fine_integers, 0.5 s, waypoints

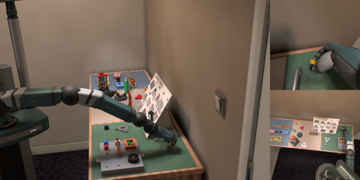R 522 690 22, -17 52 -84, 95 31 0, 7, tips 15 30 124, 15 62 125, 7 44 67. Base. Camera 1480 -304 867, -73 58 -36, 64 77 -4
52164,68954,2218,-15535,-21315,-4592,738,1531,3037,12381,1550,6158,12468,661,4392,6722,0,0,0

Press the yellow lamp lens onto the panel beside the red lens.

50735,64065,9192,-15765,-21189,-4706,0,1931,6137,11081,2165,3122,11064,669,4499,6245,-8,0,3
